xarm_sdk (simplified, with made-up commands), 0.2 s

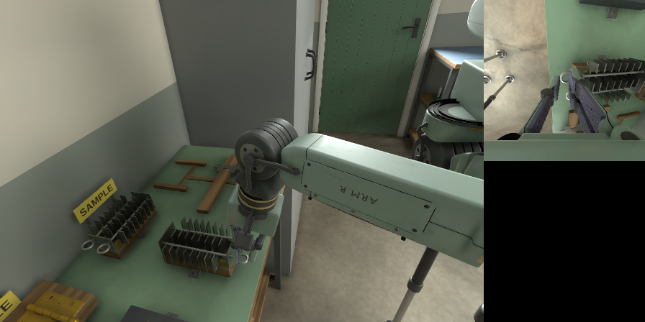R 609 238 937, 21 -3 -98, 98 1 21, 15. Base. Camera 490 549 1356, 28 -80 -54, -96 -28 -9
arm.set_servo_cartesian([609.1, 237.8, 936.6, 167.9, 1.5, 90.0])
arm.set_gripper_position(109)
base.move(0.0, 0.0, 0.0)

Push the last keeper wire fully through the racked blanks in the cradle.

arm.set_servo_cartesian([605.0, 237.6, 927.6, 163.0, 2.6, 89.3])
arm.set_gripper_position(99)
base.move(-0.1, 0.0, 0.0)
